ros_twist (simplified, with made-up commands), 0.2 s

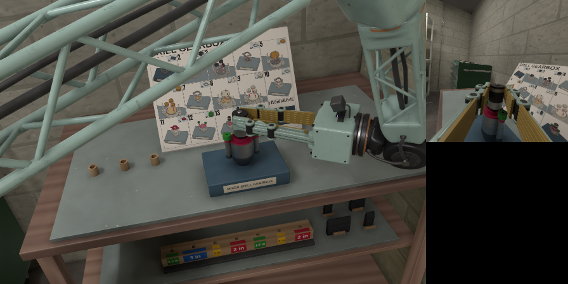R 574 -505 182, 55 84 0, 84 -55 0, 37. Camera -162 -364 637, 82 -6 -56, -15 -98 -11

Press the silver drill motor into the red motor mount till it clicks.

twist: {linear: {x: -0.001, y: 0.000, z: -0.025}, angular: {x: 0.00, y: 0.00, z: 0.00}}
gripper: {position: 0.027}
